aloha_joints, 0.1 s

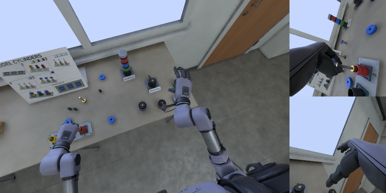R joints -19 14 140 148 50 -125, 457 -265 1124, 72 -12 -68, 57 -46 68, 96, tips 15 -12 123, 26 105 124, 5 106 125, -16 106 122, -40 102 103. L joints -21 19 122 19 -42 -38, 431 327 978, 47 27 -84, -75 63 -22, 0, tips 14 -34 124, 21 -53 125, 5 -45 63, -12 -43 56, -28 -40 51. Torso joints 598. Base. Camera 213 -19 1685, 34 -12 -93, -34 -94 0
[-0.373, 0.330, 2.133, 0.335, -0.726, -0.656, 0.00, 0.014, -0.034, 0.124, 0.021, -0.053, 0.125, 0.005, -0.045, 0.063, -0.012, -0.043, 0.056, -0.028, -0.040, 0.051, -0.330, 0.242, 2.445, 2.586, 0.873, -2.183, 1.00, 0.015, -0.012, 0.123, 0.026, 0.105, 0.124, 0.005, 0.106, 0.125, -0.016, 0.106, 0.122, -0.040, 0.102, 0.103, 0.598, 0.000, 0.000, 0.000]

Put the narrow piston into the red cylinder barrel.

[-0.373, 0.326, 2.122, 0.338, -0.717, -0.664, 0.00, 0.017, -0.045, 0.121, 0.020, -0.044, 0.121, 0.005, -0.044, 0.063, -0.012, -0.042, 0.056, -0.027, -0.039, 0.052, -0.330, 0.241, 2.445, 2.586, 0.872, -2.184, 1.00, 0.015, -0.012, 0.123, 0.026, 0.105, 0.124, 0.005, 0.106, 0.125, -0.016, 0.106, 0.122, -0.040, 0.102, 0.103, 0.598, 0.000, 0.000, 0.000]
